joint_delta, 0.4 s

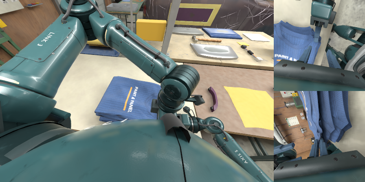R joints 2 40 -32 118 -77 61 -166, 275 -33 902, -16 95 -27, 5 -27 -96, 6. L joints 104 8 -99 123 98 -77 31, 255 -21 988, 0 1 -100, -99 -14 0, 51. Torso joints 419. Base. Head 18 52. Camera 101 23 1340, 59 19 -79, 31 -95 0

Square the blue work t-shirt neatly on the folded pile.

R500500500500500500500495 B500500500 E500499
